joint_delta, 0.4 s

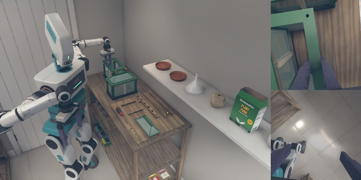R joints 159 73 -130 119 -62 105 -137, 320 -349 342, 0 0 -100, 0 -100 0, 128. L joints 82 137 -85 93 -84 89 -87, 41 690 188, 0 0 -100, -68 -73 0, 27. Torso joints 395. Base. Camera 888 -999 1159, -26 79 -56, 95 32 0

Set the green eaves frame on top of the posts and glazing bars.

R500501500500499500500500 L505504487505496487500473
